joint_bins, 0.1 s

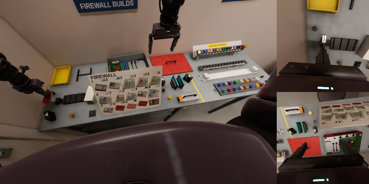R joints 135 28 -132 89 -73 39 142, 536 -201 339, 0 0 -100, 0 100 0, 110. L joints 99 61 -121 61 -72 15 -89, 508 539 129, 1 0 -100, 0 -100 0, 1. Torso joints 816. Base. Camera 122 -9 669, 48 -8 -87, -17 -99 0

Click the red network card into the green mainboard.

128 128 128 128 128 128 128 255 134 128 129 128 121 127 126 0 128 128 128 128
